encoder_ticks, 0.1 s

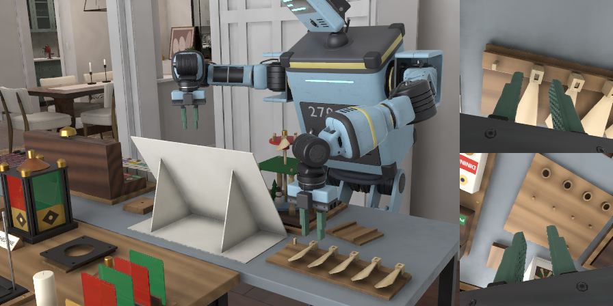R joints 114 80 -78 120 97 -101 3, 389 -400 233, 0 0 -100, -61 79 0, 26. L joints 112 22 -109 57 -79 75 -148, 626 207 61, -4 1 -100, 3 100 0, 32. Torso joints 436. Base. Camera 1658 788 551, -76 -61 -24, -62 78 -4
3346,2955,1161,3413,3147,897,2083,26,3320,2295,810,2700,1146,2904,369,32,436,0,0,2048

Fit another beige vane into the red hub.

3345,2954,1161,3413,3147,897,2083,26,3312,2292,809,2694,1143,2898,367,32,436,0,0,2048
